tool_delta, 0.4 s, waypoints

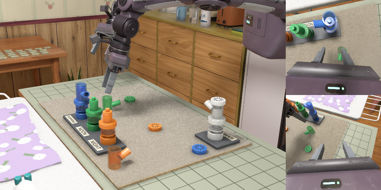R -162 347 1413, -36 71 -61, -86 0 51, 58. L -115 401 1157, -30 95 -8, -25 0 97, 51. Base. Camera 1371, 0 35 94, 100 -1 0

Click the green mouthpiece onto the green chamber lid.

R500500500 L489542514501503498500 B500500500
